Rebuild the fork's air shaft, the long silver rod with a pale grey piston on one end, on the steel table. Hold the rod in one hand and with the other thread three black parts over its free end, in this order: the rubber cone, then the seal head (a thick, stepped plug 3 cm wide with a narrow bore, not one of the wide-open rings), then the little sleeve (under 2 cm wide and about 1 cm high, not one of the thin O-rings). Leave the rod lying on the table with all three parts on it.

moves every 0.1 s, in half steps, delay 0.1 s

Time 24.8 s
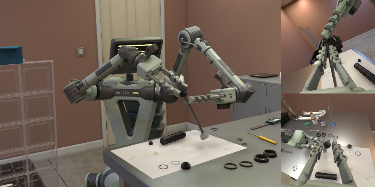C511 R527548504569549447429538441035e425561578 L538558505409499458459521589009e551507582

hold
hold
R497500506
R492502514
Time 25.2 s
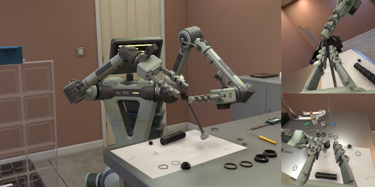C511 R527547505569549447429538441035e424561578 L538558505409499458459521589009e551507582

R482508521498500501500
R473516529497500502500
R465528528496502505500
R461546520492502511500
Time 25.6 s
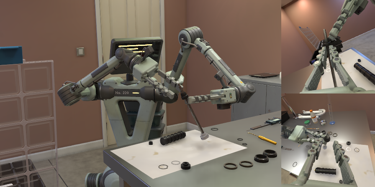C511 R521551511568549445427535441035e415564578 L538558505409499458459521589009e551507582

R464560502488502516500
R470568480486504517500
R484566459487504514504
R499556441489502513500
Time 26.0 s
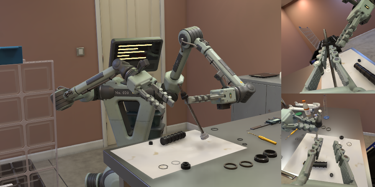C511 R515565507561550438423520440035e409570579 L538558505409499458459521589009e551507582

R510548428491502512507
R520540420490502510500
R524538416491502509509
R526536415491504509500
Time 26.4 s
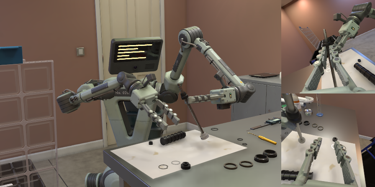C511 R519575489556551434421509440045e420572577 L538558505409499458459521588009e551506582

R524532420490504508500
R522528428492502507500
R516522443494502506503
R512512464495502503500
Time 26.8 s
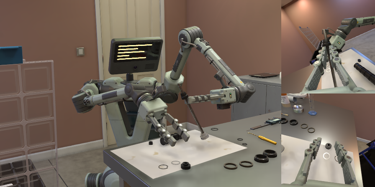C511 R523582473552551431419502441048e436572577 L538558505409499458459521588009e551507582

R505504481497502502500
hold
hold
hold
R503512496
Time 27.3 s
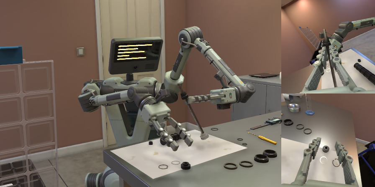C511 R524583471551550430419500441048e439571577 L538558505409499458459521589009e551507582

R503524494
R506538490
R505546488500500500492
R504544491
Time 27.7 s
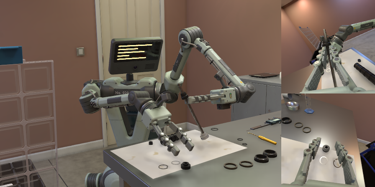C511 R525589469551550430419500441048e442575578 L538558505409499458459521589009e551507582

R503532494499500498488
R503522498
R502512499
hold
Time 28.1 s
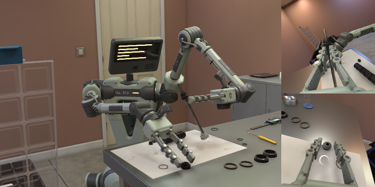C511 R526596468551550430419500441036e443578578 L538558505409499458459521589009e551507582

hold
R497500499501500502464
hold
R500500500
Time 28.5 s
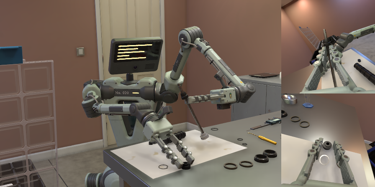C511 R525596468551550430419500441029e443577578 L538558505409499458459521589009e551507582

hold
hold
hold
R500490500
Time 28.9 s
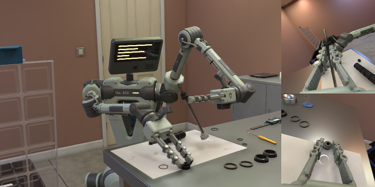C511 R525596468551550430419500441028e443577578 L538558505409499458459521589009e551507582

R501478502
R498462508499500498500
R495448516498500497500
R487444535498500492500
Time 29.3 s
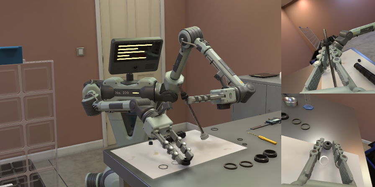C511 R525590469551549430419500441028e440574577 L538558505409499458459521589009e551507582

R481444552499500489500
R476446568498500485500
R475448578497500483500e411514504 Le501500502
R472450582497500483500e418518509 Le501500502
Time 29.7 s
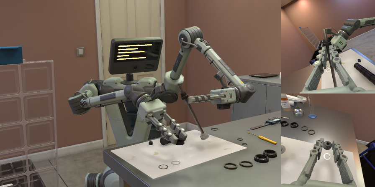C511 R521578482555543428419507442028e421575577 L538558505409499458459521589009e551507582

R472448582497500483500
R476446580497500483500
R478442576498500480500
R484434570497500479500
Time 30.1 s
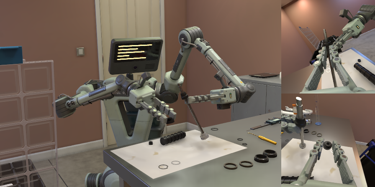C511 R515565500560533427420516442028e407578580 L538558505409499458459521589009e551507583

R491428562496500477500
R496422555495500475500
R501422547495500475500
R507436528496500480500
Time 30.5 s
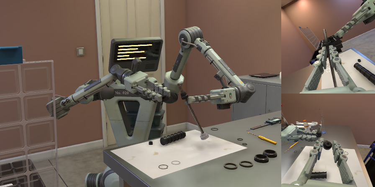C511 R513549514564520426424528442028e403579581 L538558505409499458459521589009e551507583

R511454512496500484500
R512474500
R509490495498500497500
R504496495
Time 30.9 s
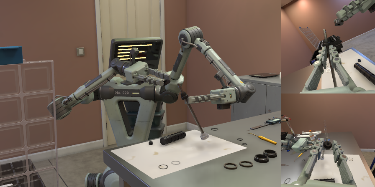C511 R515540516566512426427534441028e406579580 L538558505409499458459521589009e551507583

hold
hold
hold
R505498493
R511496483
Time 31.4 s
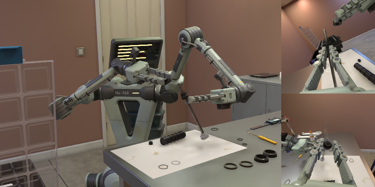C511 R516540515566511425427534441028e407579580 L538558505409499458459521589009e551507583

R517494477
R520492470e524482494
R521490468e524478494
R521492472
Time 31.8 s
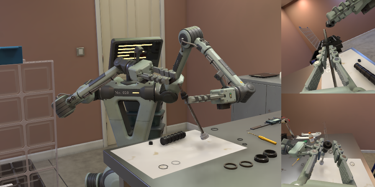C511 R520538509566512426427534441028e411575579 L538558505409499458459521589009e551506582

R514500481
R509504491
R504508495
R506510499
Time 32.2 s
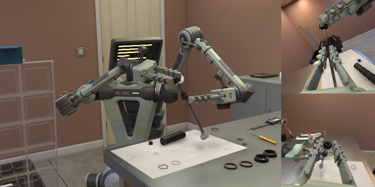C511 R523539506566511426427534441028e414575578 L538558505409499458459521589009e551507583

R504508500
R503506501
R503506501
hold
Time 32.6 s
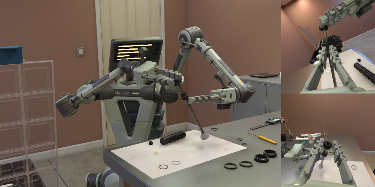C511 R523539506566511425427534441028e415576578 L539559505409499458459521589009e551507583

hold
R501502502
R501498502
hold
hold
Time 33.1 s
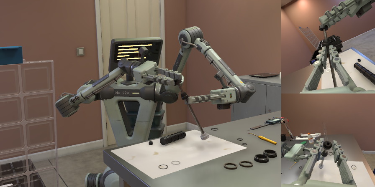C511 R523539506566511425427534441028e414576578 L539558505409499458459521589009e551507583

R503504501
R503506501
R504508500
R504510500
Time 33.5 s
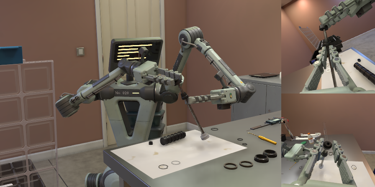C511 R523539506566511425427534441028e415576578 L539559505409499458459521589009e551507583

hold
hold
hold
R502502499
R500498500
